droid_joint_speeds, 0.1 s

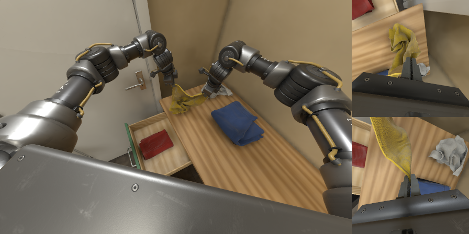R joints 85 9 -87 69 -76 -15 78, 648 -56 1029, 26 12 -96, 91 -37 20, 5. L joints 82 19 -80 67 -76 -15 50, 684 150 1036, 28 -16 -95, 96 13 26, 3. Torso joints 850. Base. Head 12 56. Camera 120 15 1534, 55 12 -83, 21 -98 0

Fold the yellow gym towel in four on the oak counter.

[0.70, -0.04, -0.68, 0.39, 0.00, 0.73, 0.16, 1.00, 0.62, -0.03, -0.63, 0.38, -0.15, 0.55, 0.19, 1.00, -0.003, 0.000, 0.000, 0.00, 0.00, 0.00]
